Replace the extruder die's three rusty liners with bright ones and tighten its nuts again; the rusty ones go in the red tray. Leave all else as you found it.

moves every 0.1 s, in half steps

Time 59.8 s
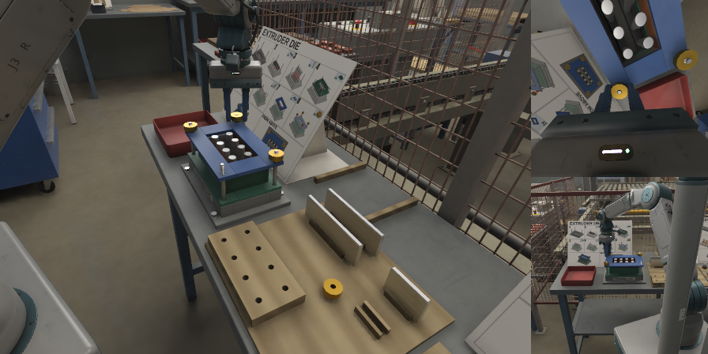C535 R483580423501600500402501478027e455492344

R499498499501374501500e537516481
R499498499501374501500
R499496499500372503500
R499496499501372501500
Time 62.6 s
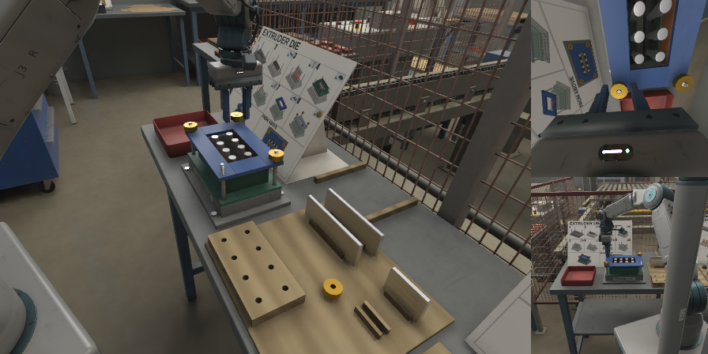C535 R483580423500600501407500464039e458493343

R501500499500628500500
R499500499499628501500
R499500501499628501500e476494515
R500500500499626499500
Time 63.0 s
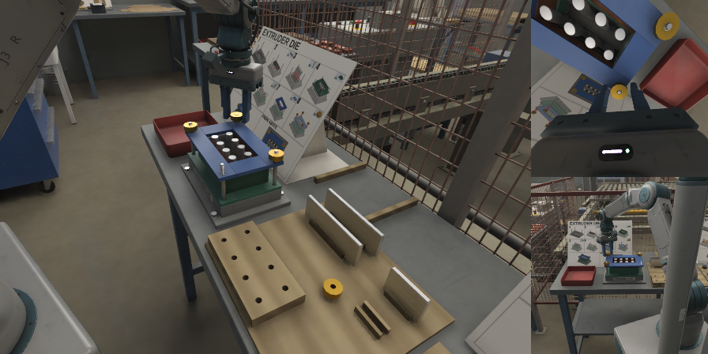C535 R483580423500600500413500549039e452491346

R500500500499626499500
R500498500500626500500
R500500500500628500500
R501500499499628501500
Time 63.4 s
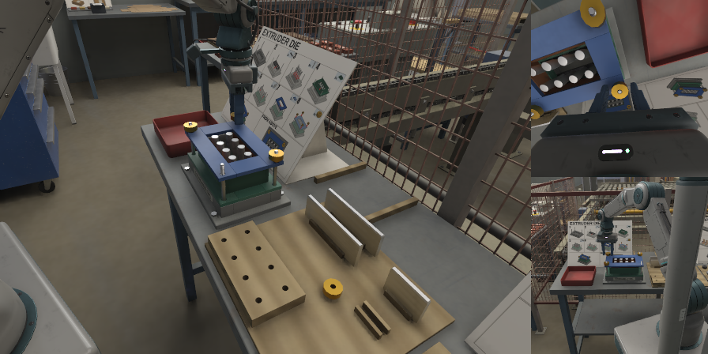C535 R483580423500600500482500598039e446489349

R500500500499628501500
R500500500500626500500
R500500500499626499500e477498514
R499500499499626499500
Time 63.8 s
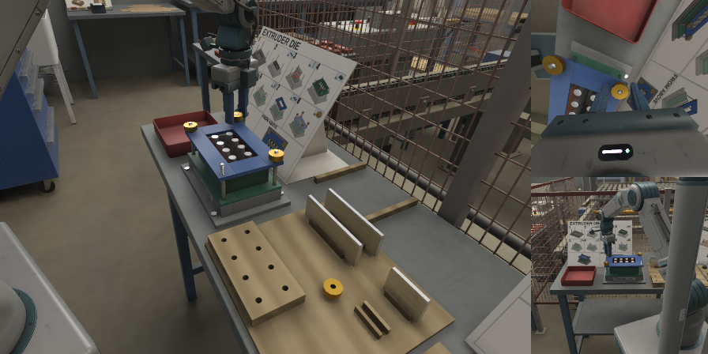C535 R483580423500600500564500577039e440489352

R500500500500628500500
R500500500500628500500
R500500500499628501500
R500500500499618501500
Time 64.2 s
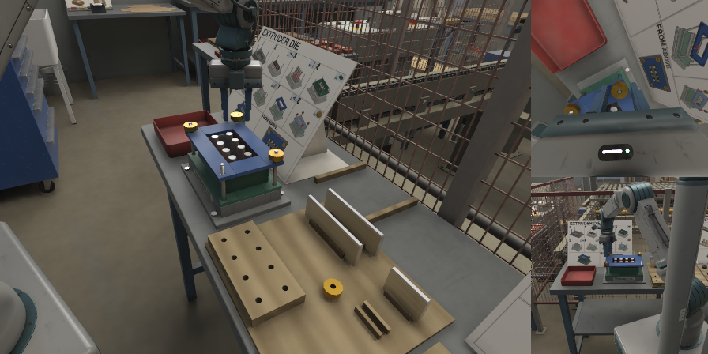C535 R483580423500600500600500500039e435489356

R500500500500578500500
hold
R501500499499506499500
hold
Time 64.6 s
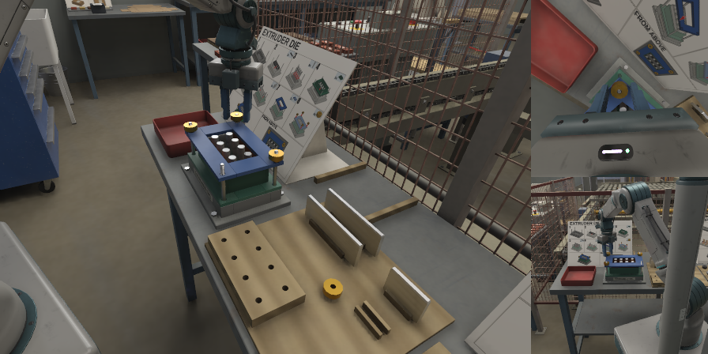C535 R483580423500600500597500476039e433489357

hold
hold
R500500500501450501479
R500500500501402501500
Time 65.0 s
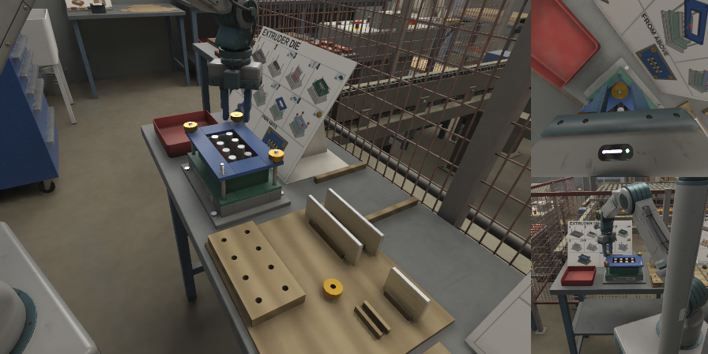C535 R483580423500600500600500496028e434490357

R500500500501374499500
R500498500501372499500
R499498499501370501500
R499498499501370501500e535500478
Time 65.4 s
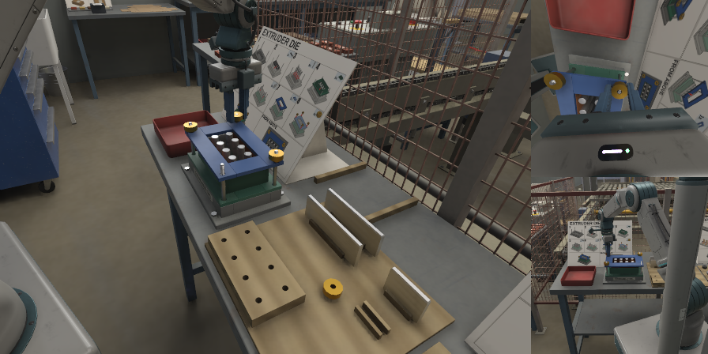C535 R483580423500600500566500575027e439489354

R499496499501372501500
R499496499501372501500
R499494499501372501500
R499494499501370501500
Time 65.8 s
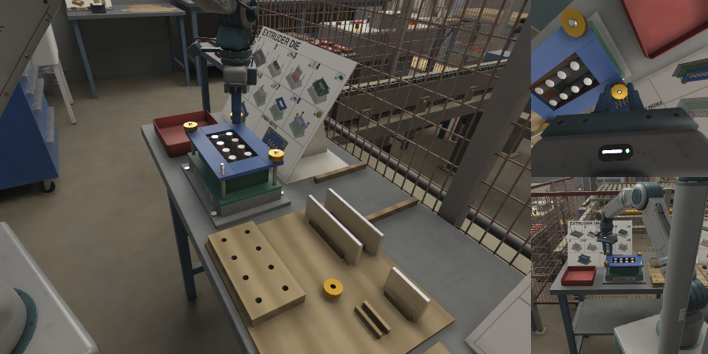C535 R483580423500600500484500599027e444489350

R499494499501372501500
R499492499501372501500
R499492499501372501500
R499492499501370501500
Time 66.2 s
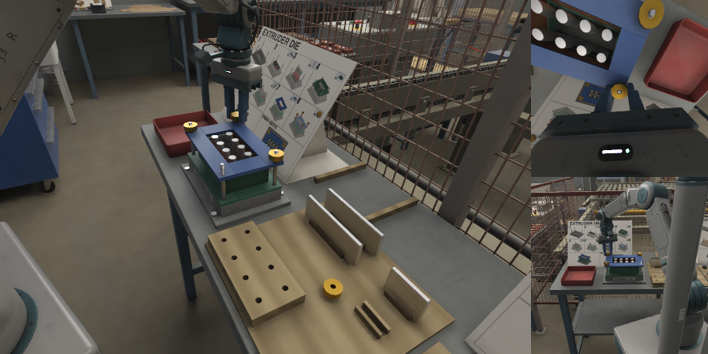C535 R483580423500600500414500550027e450490347

R499492499501372501500e534508481
R499492499501372501500e536510480
R499492499501372501500
R499498499500372500500
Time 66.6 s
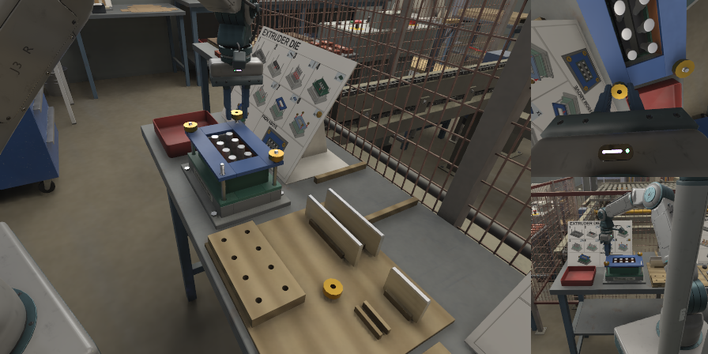C535 R483579423500600500406500465027e456492343

R500500500500372500500
R500500500500378500500
R500500500500420500500
R500500500500466500500
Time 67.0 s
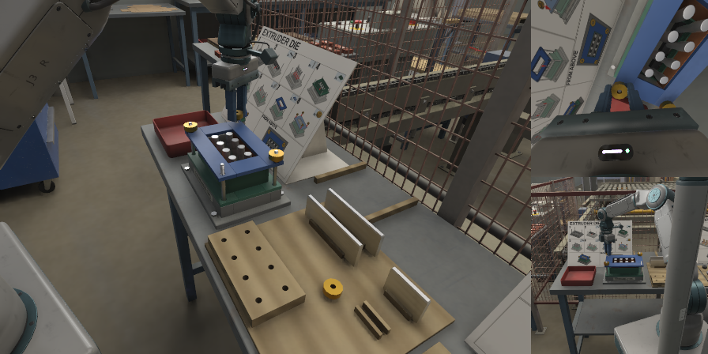C535 R483579423500600500450500414027e461494341

hold
hold
hold
R499480499
R502462496500504500500
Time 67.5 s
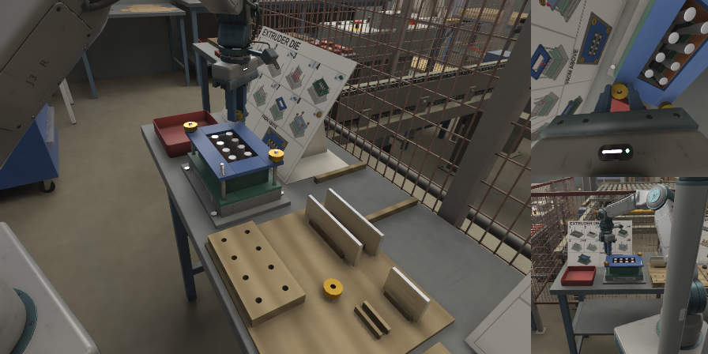C535 R483578423500600500450500413027e461494341

R509448478500520500500
R521454452500540500500
R536470416500556500500
R547490392500562500500
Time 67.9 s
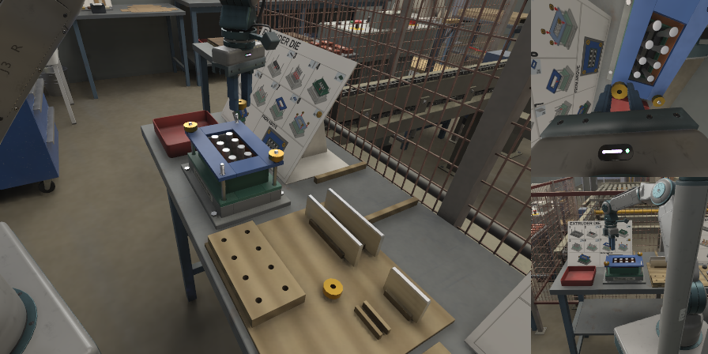C535 R487569414500600500432500427027e458487334

R553502378500564500500e485458423
R553504376499566501500
R551504377499566501500
R553504378499564501500
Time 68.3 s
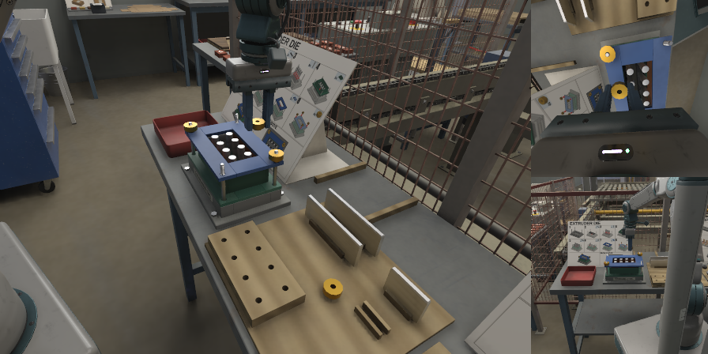C535 R497570390500600500406500465027e454480320

R553504378500564500500
R554504377500564500500
R553502378499566499500
R553504378497566500500
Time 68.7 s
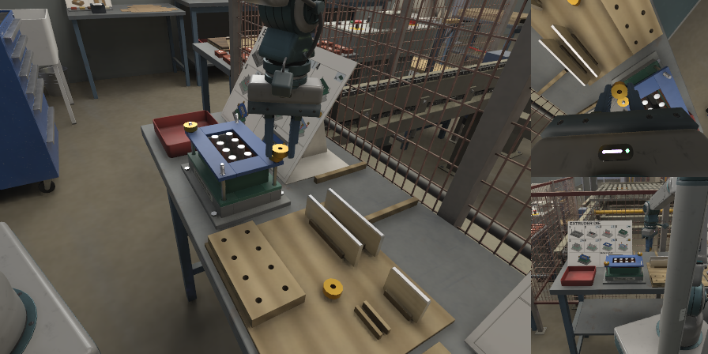C535 R508571365500600501400500509027e449475310

R551510380499568501500
R551522383499570501500
R544552401500576500500
R533584422500580500500
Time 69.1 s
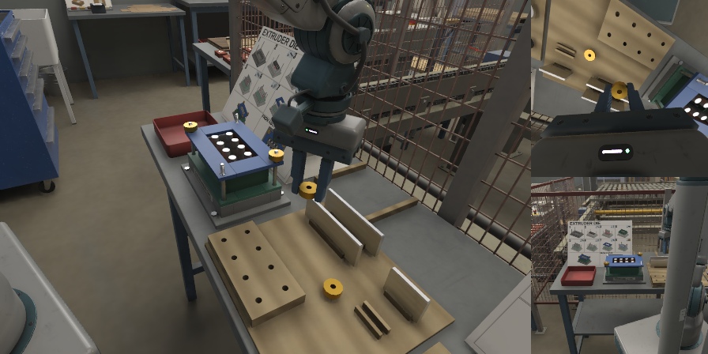C535 R518576342500600501417499555027e450475305

R521602450499574499500
R512596472497562500500
R505574490499542499500
R501548499500526500500
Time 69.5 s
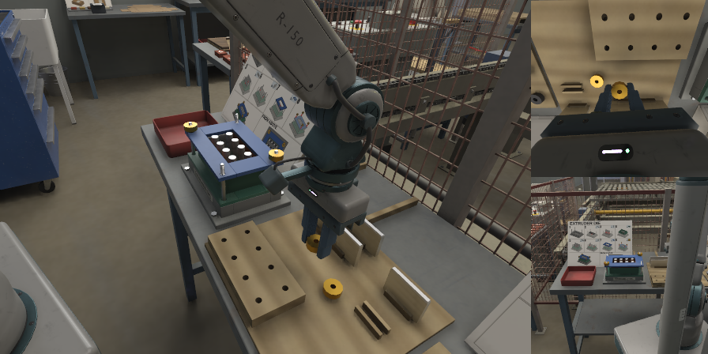C535 R521595335500600500448500585027e458480307

R500522500500512500500
hold
hold
hold
hold
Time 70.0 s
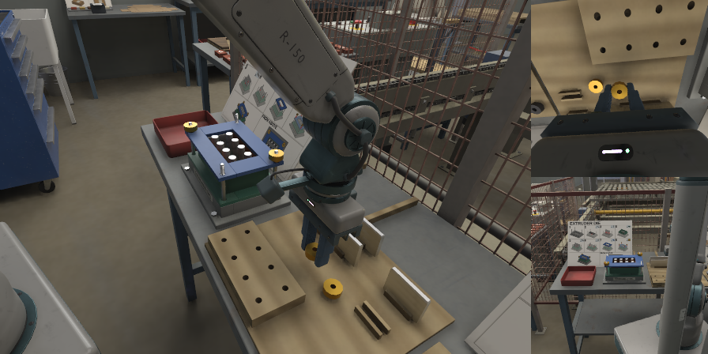C535 R521597335500600500453500588027e460481308

R500512500e509506495
R500526500
R500534500
R499530501
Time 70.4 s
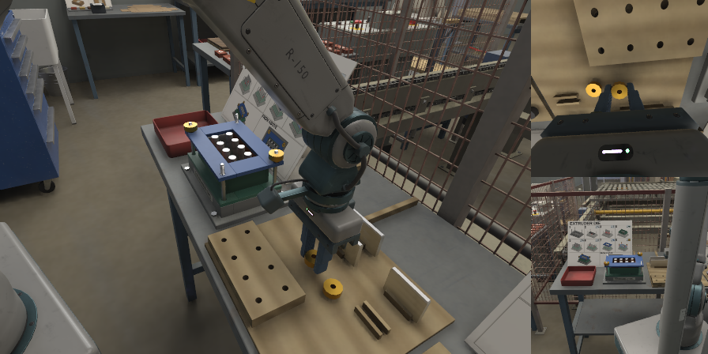C535 R521602335500600500452500588027e462483308

R499524501
R499520499
hold
R500504500
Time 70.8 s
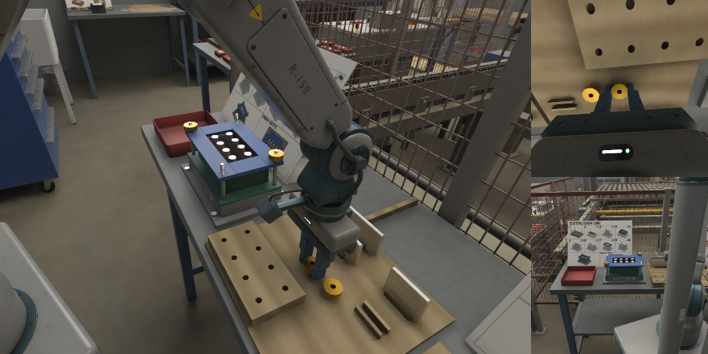C535 R521606335500600500452500588027e464485308

hold
hold
R500502500
hold
R500502500
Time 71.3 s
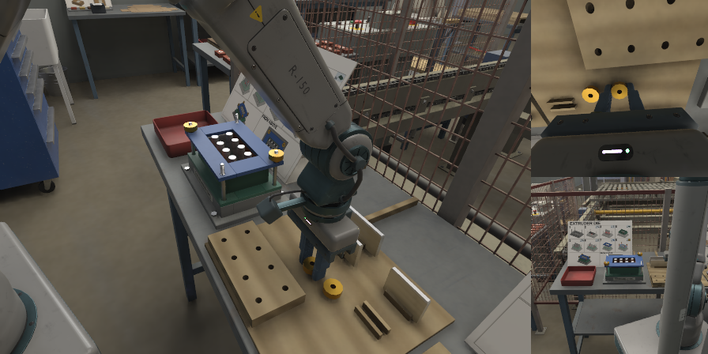C535 R521606335500600500452500588027e465485309

hold
hold
R500502500
R500504500
hold
hold
R500500500
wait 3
R500500500500500500515
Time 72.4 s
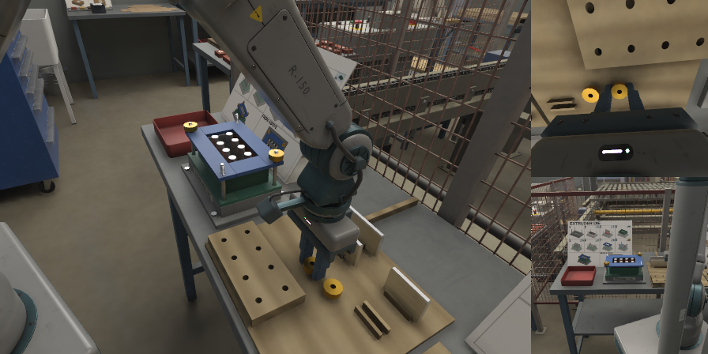C535 R521606335500600500452500588032e465485309

hold
hold
hold
R500494500
R500478500
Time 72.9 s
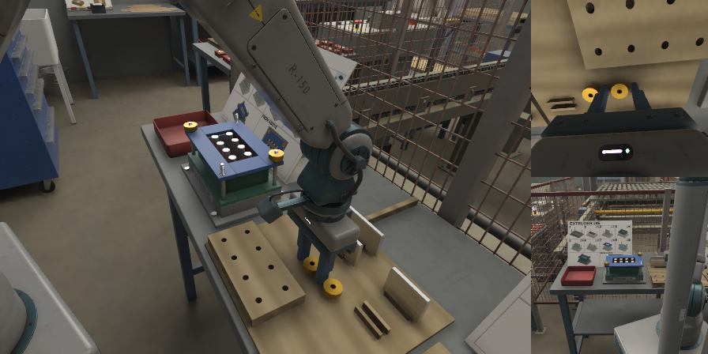C535 R521605335500600500452500588042e465485309

R499452501500508500500
R494422506500530500500
R484402518500552500500
R465396541500568500500
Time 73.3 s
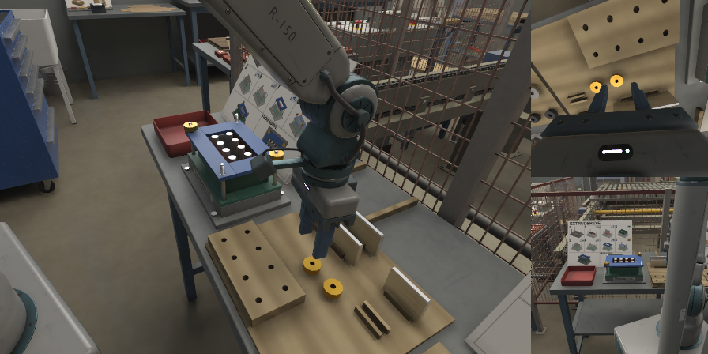C535 R519590338500600500475500597042e456479309

R447408564500574500504
R430434583499572501500
R420456593499568501500
R415468600499566501500
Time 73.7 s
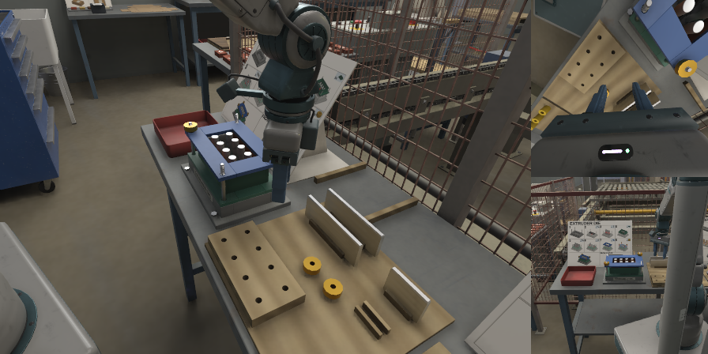C535 R505577354500600500523500597046e442473314

R415470600500564500500
R417472601500564500500
R415472600500564500503
R414472601499564501500
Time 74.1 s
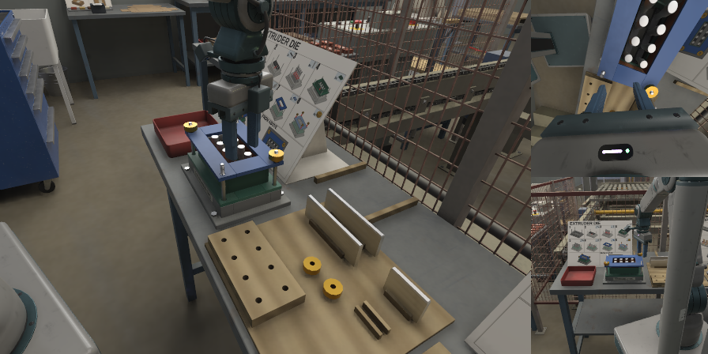C535 R488571374501600500563500578049e433471319

R414472601500564500496
R417472601500564500500
R415474600500566500497
R417480601501568501500
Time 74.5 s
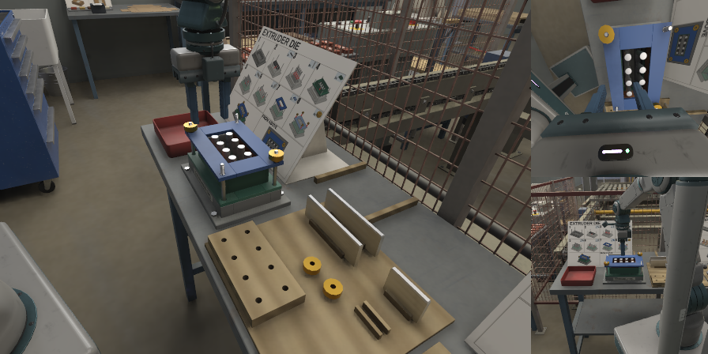C535 R470566395500600500590500543049e428471325

R421498594501570501507e493514545
R436528577500572500500e499518548
R455550554500566500500
R475550529500546500500
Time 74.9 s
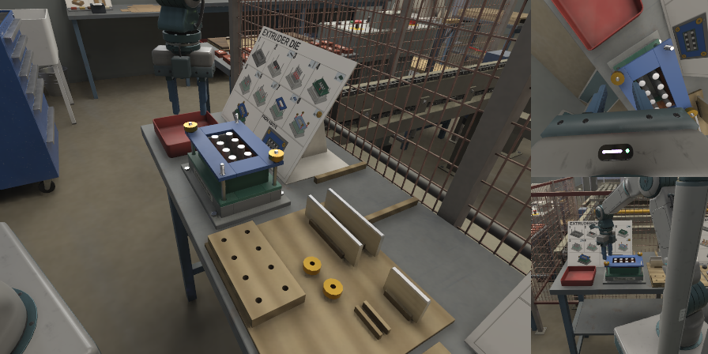C535 R459571409500600500600500498046e427474335

R491536511500526500500
R500518500
hold
R500500500501500499500
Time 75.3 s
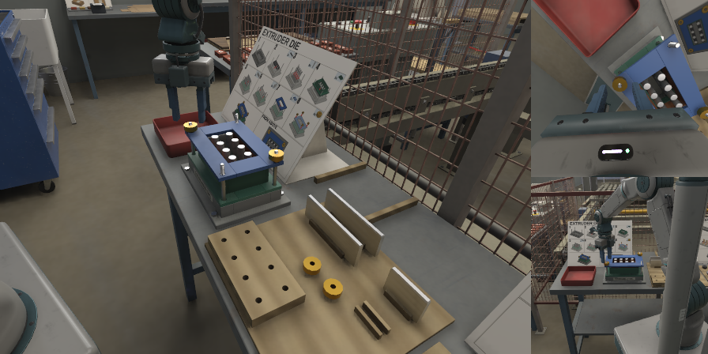C535 R458575410500600500600500491046e427476338

hold
hold
R501512501501500501500
R501524501
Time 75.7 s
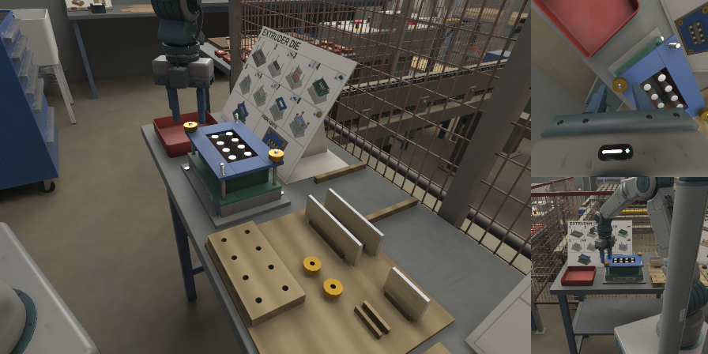C535 R458576410500600501600500491046e427476338

R501530501
R501526501
R500514500
hold
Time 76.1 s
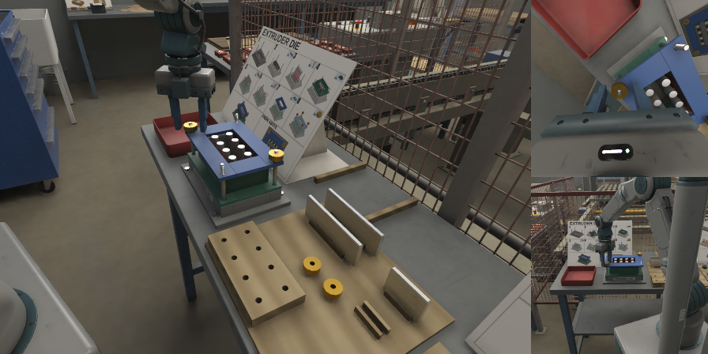C535 R458581410500600501600500491046e428477340

hold
R500500500500454500472
R500500500500408500500
R501500499500380500500
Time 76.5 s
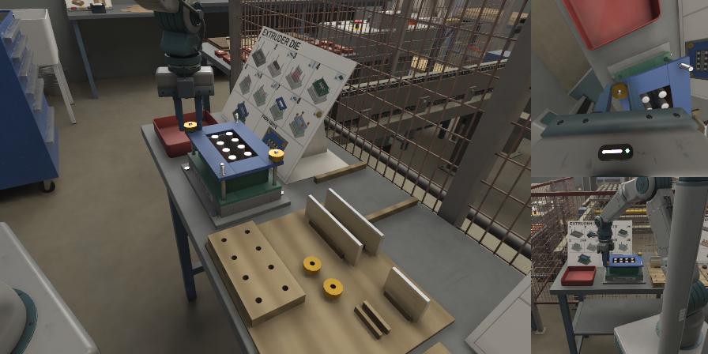C535 R458581410500600500596500530027e430477339

R501500499500378500500
R501500499501378501500e530502488
R501500499501380501500
R503500500501380501500
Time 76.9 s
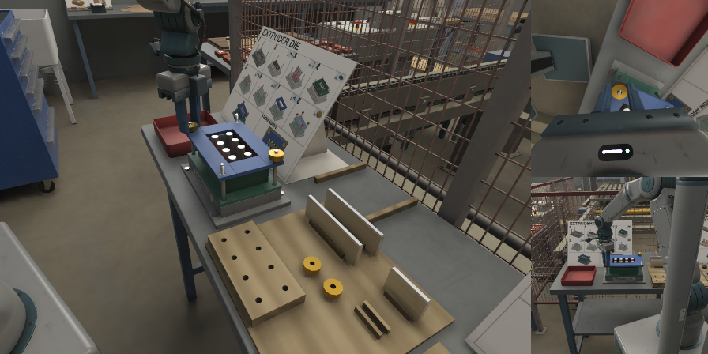C535 R458581410500600500542500591027e435477337

R503500500500380500500
R503500500500380500500
R503500500501380501500e531508487
R504500502501378501500
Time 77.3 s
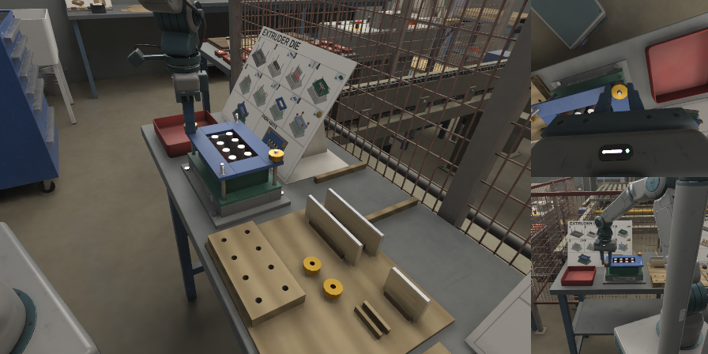C535 R458581410500600500461500592027e439478335

R504500502501378501500
R503500503503380500500
R503500503503380500500
R503500503503380500500e537512487
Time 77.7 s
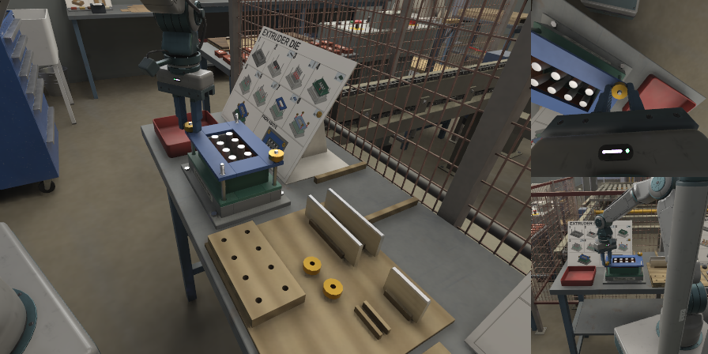C535 R458581409500600499406500533027e445480333

R503500503501380501500
R501500504503380503500
R501500504503378503500
R501500504501378501500
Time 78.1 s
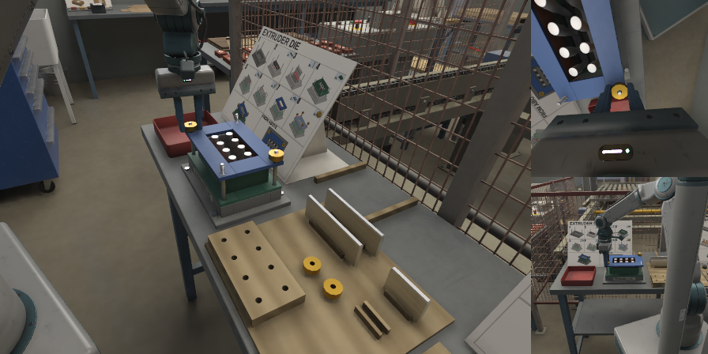C535 R458581409500600500412500453027e452483331

R500500503501380501500e547524486
R500498503501380501500
R500498503501380501500
R500498503501378501500
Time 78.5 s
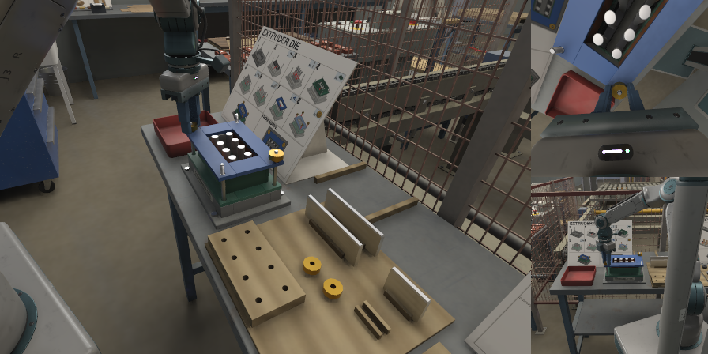C535 R459581410501600500475500403027e461487328

R499498501500380503500
R499498501500380503500e551538490
R500498500500380503500
R500498500500378503500
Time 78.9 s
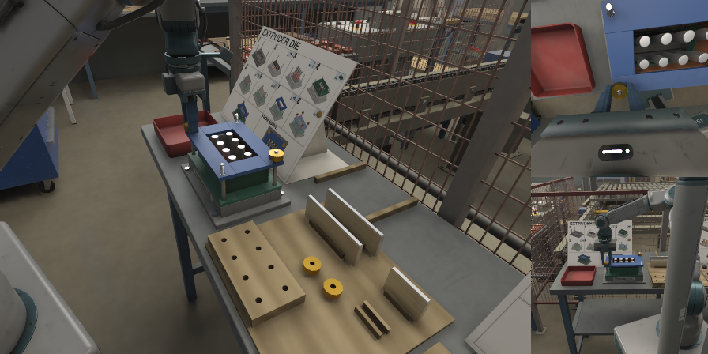C535 R459581410500600500555500417027e470494327

R500498500501386501500
R500498500501426501500
hold
R500498500501494501500
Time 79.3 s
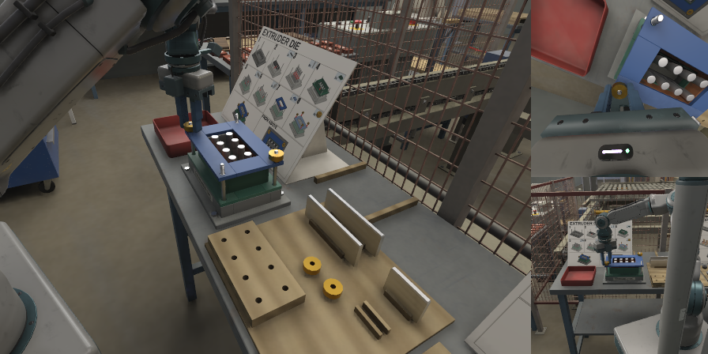C535 R458581410500600500585500447027e475499326

hold
hold
hold
R500498500500550500515e489488500
R500498500500598500512
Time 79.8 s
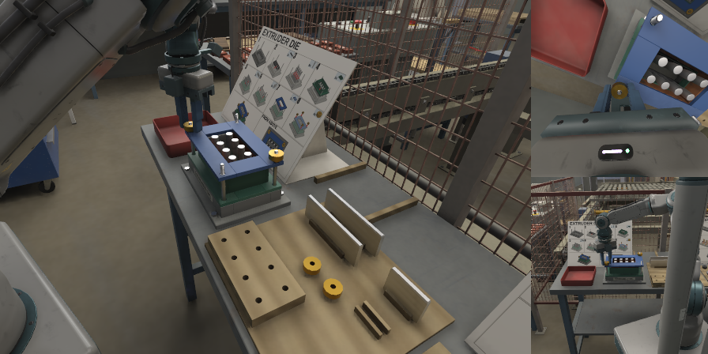C535 R459580410500600500580500440042e474499326

R499500499500626500500
R499500499500628500500
R499500499500628500500
R500500500500626500500e457468507
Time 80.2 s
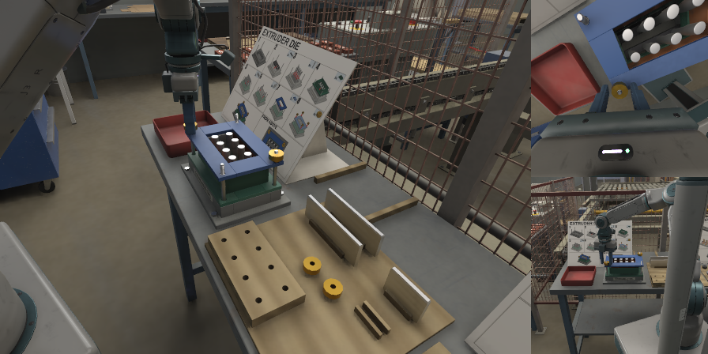C535 R459580410500600500505500400039e465490328

R500500500500626500500
R500500500500628500500
R500498500500628500500
R499500499500626500500
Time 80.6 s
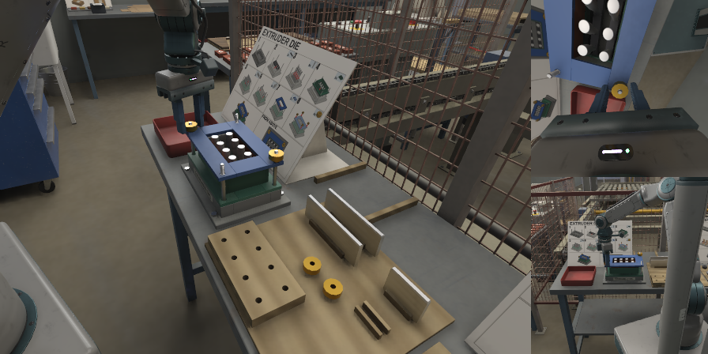C535 R458580410500600500426500432039e456484330

R500500500500626500500e463482510
R500500500499626501500
R500500500499628501500
R500500500499628499500
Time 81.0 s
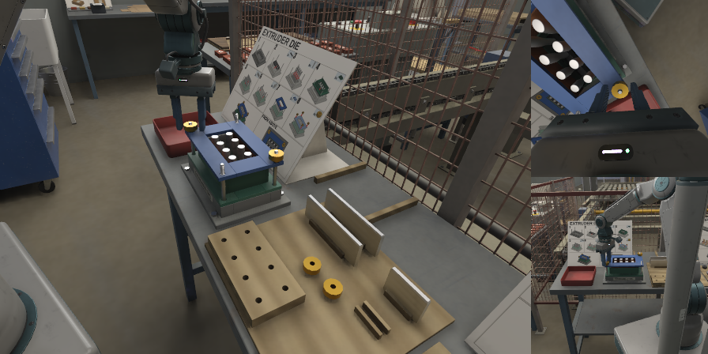C535 R459580410499600500401499513039e449481332

R500498500499628499500
R500498500500626500500
R501500499500626500500e474492511
R499500499499626501500
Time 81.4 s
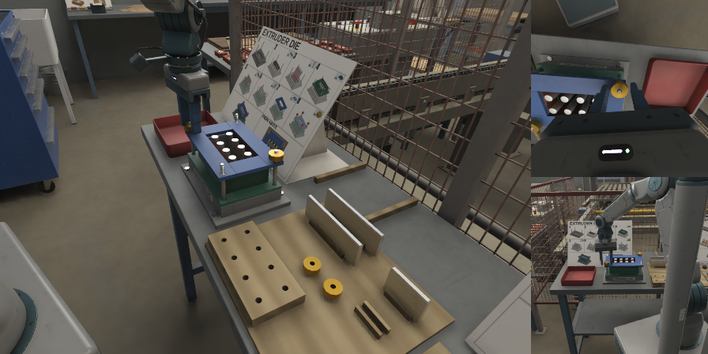C535 R459580410500600501447499585039e441479334

R500500500499628501500
R500500500499628499500
R500500500499628499500
R500500500499626499500
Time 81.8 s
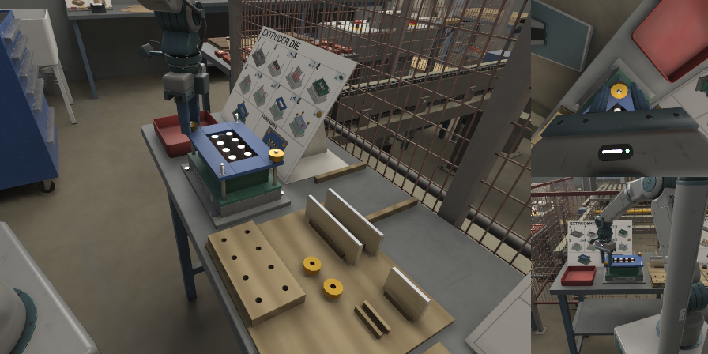C535 R458580410500600500532500595039e435477337

R500500500500626500500
R500500500500626500500e480498508
R500500500500628500500
R501500499497620500500
